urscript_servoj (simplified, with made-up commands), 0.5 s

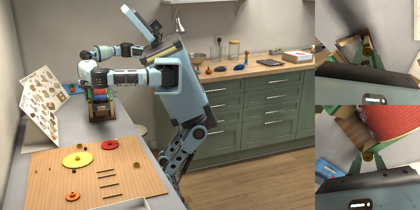R joints 117 38 -94 72 -88 89 -140, 610 -288 969, 0 -1 -100, 11 99 0, 37. L joints 116 13 -91 81 -88 90 139, 531 23 969, 0 0 -100, 95 -32 0, 27. Torso joints 433. Base. Camera 20 1848 1620, 4 -93 -36, -100 -3 -4
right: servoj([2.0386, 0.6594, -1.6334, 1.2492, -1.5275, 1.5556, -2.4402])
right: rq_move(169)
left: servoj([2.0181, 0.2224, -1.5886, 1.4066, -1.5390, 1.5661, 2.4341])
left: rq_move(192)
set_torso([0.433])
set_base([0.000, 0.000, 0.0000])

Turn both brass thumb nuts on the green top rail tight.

right: servoj([2.0306, 0.6599, -1.6202, 1.2494, -1.5328, 1.5639, -1.4071])
right: rq_move(213)
left: servoj([2.0051, 0.2231, -1.5721, 1.4078, -1.5530, 1.5761, 1.4048])
left: rq_move(213)
